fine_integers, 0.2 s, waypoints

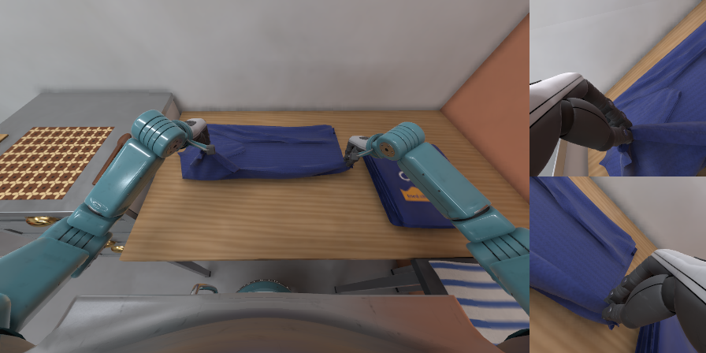R 543 -295 874, 0 0 -100, 100 0 0, 0, tips 15 38 125, 22 50 125, 7 49 125. L 538 187 952, 18 1 -98, -98 0 -18, 0, tips 15 -39 125, 22 -51 126, 6 -50 125. Base. Head 0 55. Camera 139 0 1355, 57 0 -82, 0 -100 0
54286,-29527,87379,22233,22186,-86,0,1535,3845,12503,2156,4966,12547,708,4934,12485,53766,18713,95241,-21213,21204,-1884,0,1525,-3888,12515,2159,-5138,12600,601,-4998,12519,0,0,0,14,9587

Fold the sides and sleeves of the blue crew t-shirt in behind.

55744,-29496,87892,22200,22153,21,0,1966,7735,10414,1826,2349,11159,472,3879,11871,58022,18616,96158,-20883,20850,-2583,0,2066,-7844,10339,1802,-2367,11098,483,-3732,11780,1,-24,1,10,9588
